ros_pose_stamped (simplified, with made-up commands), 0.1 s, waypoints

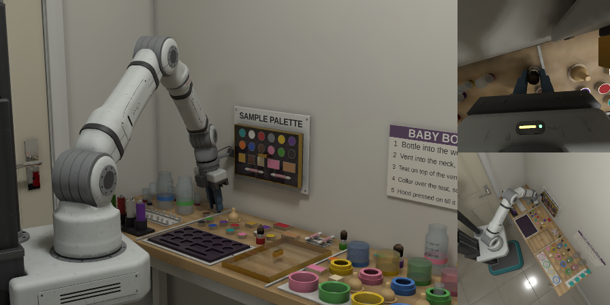R 580 369 23, 20 2 -98, 12 -99 0, 24. Base. Camera -371 -1378 613, 48 85 -21, 87 -50 0
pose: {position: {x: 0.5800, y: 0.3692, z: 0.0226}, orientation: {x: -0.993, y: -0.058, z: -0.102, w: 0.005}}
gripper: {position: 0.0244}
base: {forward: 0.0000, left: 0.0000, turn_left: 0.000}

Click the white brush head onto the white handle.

pose: {position: {x: 0.5704, y: 0.3686, z: 0.0939}, orientation: {x: -0.992, y: -0.064, z: -0.105, w: 0.006}}
gripper: {position: 0.0159}
base: {forward: -0.0008, left: 0.0000, turn_left: 0.001}
